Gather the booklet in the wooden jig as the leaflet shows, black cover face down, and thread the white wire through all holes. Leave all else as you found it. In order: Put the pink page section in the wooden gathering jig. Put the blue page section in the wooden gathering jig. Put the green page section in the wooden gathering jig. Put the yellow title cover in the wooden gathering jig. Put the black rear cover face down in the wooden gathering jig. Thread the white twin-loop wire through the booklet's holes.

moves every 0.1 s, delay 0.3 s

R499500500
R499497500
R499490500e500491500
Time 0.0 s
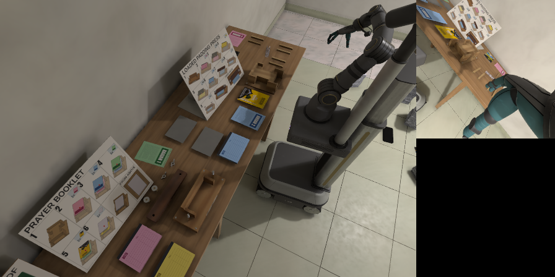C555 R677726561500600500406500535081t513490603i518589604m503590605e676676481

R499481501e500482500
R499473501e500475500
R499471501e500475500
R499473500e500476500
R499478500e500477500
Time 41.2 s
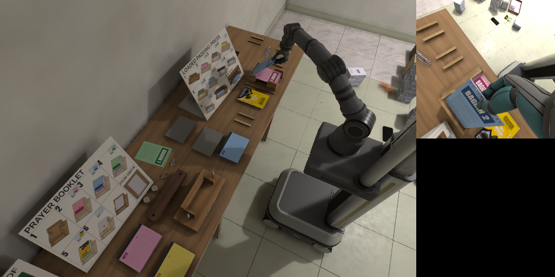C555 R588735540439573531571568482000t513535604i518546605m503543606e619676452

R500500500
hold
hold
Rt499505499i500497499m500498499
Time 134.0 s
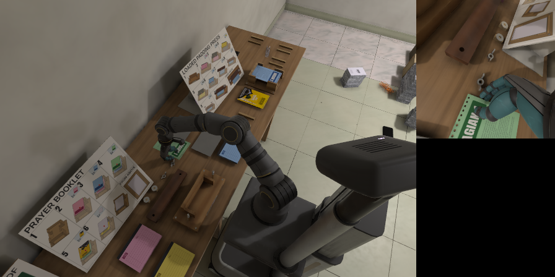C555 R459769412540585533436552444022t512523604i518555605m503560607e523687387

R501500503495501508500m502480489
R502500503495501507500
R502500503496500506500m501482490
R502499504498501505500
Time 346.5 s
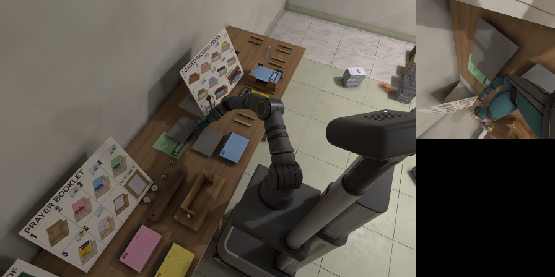C555 R481751437436461434461591484056t513523604i518555606m504629586e559698420

R492501485m494504496
R504501507m493503497
R506502512m492500500
R495502492m492501498
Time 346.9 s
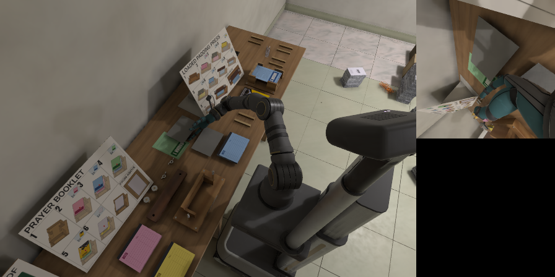C555 R481751437436461434461591484056t513523604i518555606m505629584e559698420

R492501484m498502497
R504500507m504504496
R505502511m507503497
R494501492m509503496
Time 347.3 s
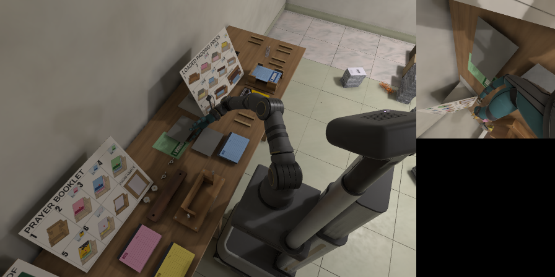C555 R481752437436461434461591484056t513523604i518555606m498628587e559698420

R492501485m509503495
R503500507m505504494
R506501514m496502496
R495501493m489502497
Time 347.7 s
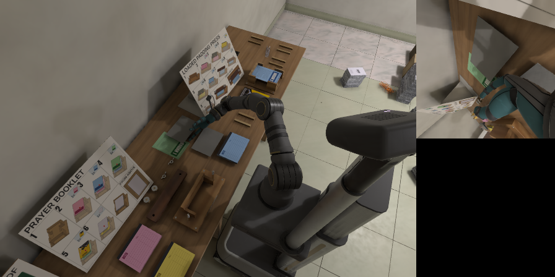C555 R481752437435462434462591484056t513523604i518555606m506628586e559697420

R492500485m485501498
R504500507m485501499
R507502513m485496504
R496501492m488495505
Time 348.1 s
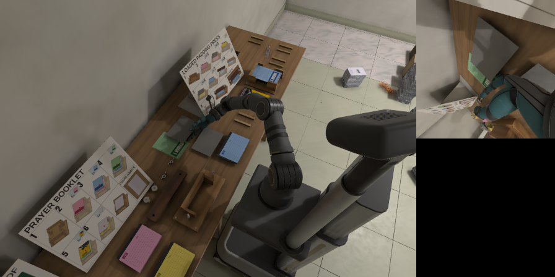C555 R481752437436461434462591484056t513523604i518555606m507629585e559698420

R492500484m500499502
R504499507m510502499
R509500517m512503498
R497500494m508503496e503498500
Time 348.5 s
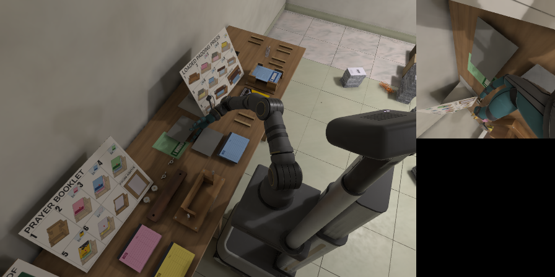C555 R481752437435461434462591484055t513523604i518555606m492626588e559698420

R491499483m503504495
R504499506
R509500517
R496501494
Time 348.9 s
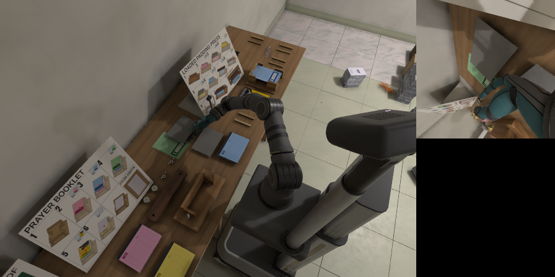C555 R482752438436461434462591484055t513523604i518555606m502626589e559698420

R490500484
R503500506
R506501513m498506492
R495500492m498506492
